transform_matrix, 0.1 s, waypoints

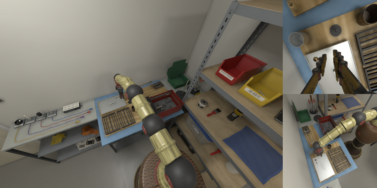R 850 158 107, 0 0 -100, -99 16 0, 21. Base. Camera 58 172 1050, 62 -19 -76, -29 -96 0
matrix: -0.159 -0.987 -0.003 0.850 -0.987 0.159 0.003 0.158 -0.002 0.003 -1.000 0.107; gripper: 0.021
base: 0.000 0.000 0.000

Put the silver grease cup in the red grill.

matrix: -0.159 -0.987 -0.003 0.849 -0.987 0.159 0.002 0.159 -0.002 0.003 -1.000 0.108
base: 0.001 -0.001 0.000
